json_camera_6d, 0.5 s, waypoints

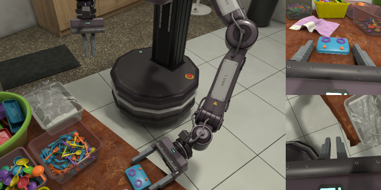R -190 -149 831, 2 93 36, -95 13 -30, 12. L 4 232 685, -86 46 -24, -50 -59 63, 92. Camera 647, 2 -73 -68
{"right": {"position": [-0.190, -0.149, 0.831], "rotation": [0.323, 0.337, -0.885, -0.946, 0.132, -0.295], "gripper": 0.012}, "left": {"position": [0.004, 0.232, 0.685], "rotation": [-0.145, -0.664, -0.734, -0.498, -0.592, 0.634], "gripper": 0.092}}

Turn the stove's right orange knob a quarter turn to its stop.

{"right": {"position": [-0.190, -0.149, 0.831], "rotation": [0.323, 0.333, -0.886, -0.946, 0.131, -0.296], "gripper": 0.052}, "left": {"position": [0.054, 0.187, 0.683], "rotation": [-0.145, -0.662, -0.735, -0.498, -0.593, 0.633], "gripper": 0.110}}
